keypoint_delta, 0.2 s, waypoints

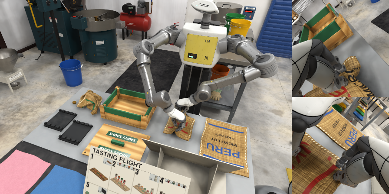R 214 850 836, 2 100 -1, 95 -2 -32, 0, tips 17 42 134, 25 58 136, 4 57 137, -11 51 131. L 251 850 963, -2 100 0, 95 2 -31, 3, tips 16 -36 134, 26 -55 136, 6 -57 137, -12 -53 132. Base. Camera 918, 1 60 80, 100 -2 0

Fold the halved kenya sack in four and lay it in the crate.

R501469502499500500499500500t507546473i494472486m501482490r500500500 L500469504496499501505499498t507451473i491529484m499518490r500502499 B500500500
